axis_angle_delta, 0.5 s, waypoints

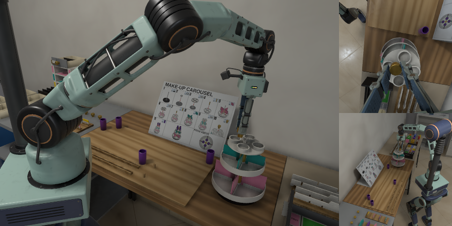R 600 69 283, -1 0 -100, 34 94 0, 28. Base. Camera 159 -562 639, 25 88 -40, 97 -26 5

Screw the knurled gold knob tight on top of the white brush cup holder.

position: 1.2 0.1 0.1; rotation: -0.07 -0.18 0.98 3.2; gripper: 0.0
base: 0.0 0.0 0.0
